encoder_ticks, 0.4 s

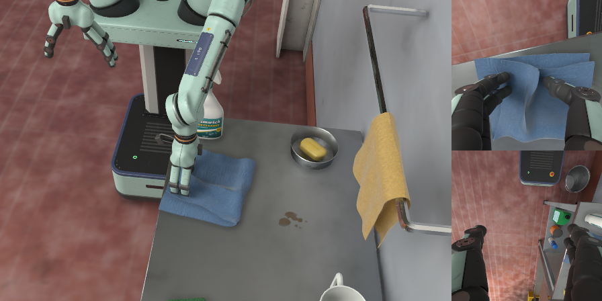R joints -21 21 -1 105 -42 75 -80, 520 -133 1148, 0 0 -100, 0 100 0, 152, tips 0 -92 177, 15 90 178, -15 90 178. L joints 1 60 6 67 -48 66 -6, 739 195 910, 3 0 -100, -99 15 -3, 62, tips 0 43 177, 15 -42 178, -15 -41 178. Torso joints 583. Camera 1562 323 2033, -64 -2 -77, -8 100 5
1814,2282,2039,3238,1573,2900,1134,152,0,-92,177,15,90,178,-15,90,178,2054,2727,2111,2815,1498,2797,1975,62,0,43,177,15,-42,178,-15,-41,178,583

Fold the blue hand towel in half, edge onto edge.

1814,2282,2039,3237,1573,2901,1133,152,0,-92,177,15,90,178,-15,90,178,2054,2733,2111,2804,1498,2801,1970,79,0,55,177,15,-52,178,-15,-50,178,582
